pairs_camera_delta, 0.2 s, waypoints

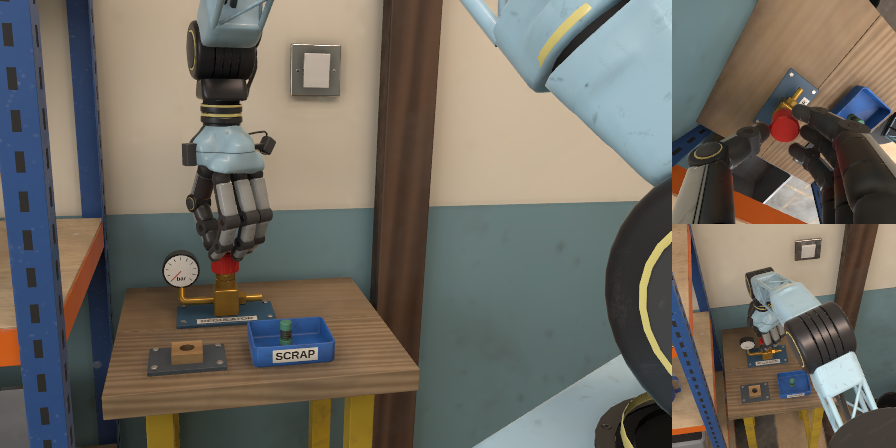R -170 25 972, -3 97 25, 73 19 -66, 40, tips 0 -31 175, 30 18 178, 0 32 180, -30 18 178. Camera 398, 3 -97 -25

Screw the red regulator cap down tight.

position x=+1 y=-9 z=-2 rotation rx=+0.3 ry=-19.4 rz=-4.7 grip=+9 thumb thumb_x=+0 thumb_y=-7 thumb_z=+0 index index_x=+0 index_y=+9 index_z=+0 middle middle_x=+0 middle_y=+4 middle_z=-1 ring ring_x=+0 ring_y=+9 ring_z=+0
